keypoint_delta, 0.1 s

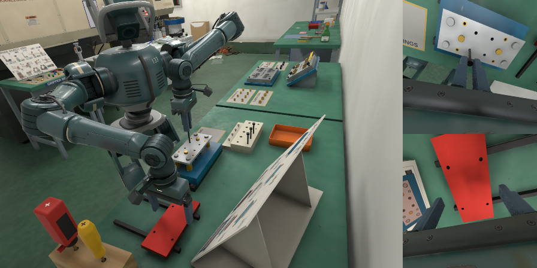R -123 500 422, 0 100 1, -90 0 44, 100. L -84 404 720, 0 100 0, -35 0 -94, 11. Base. Camera 565, -4 52 85, 100 9 0

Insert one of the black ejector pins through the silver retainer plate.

R500500500 L500523500501500504498500495 B500500500
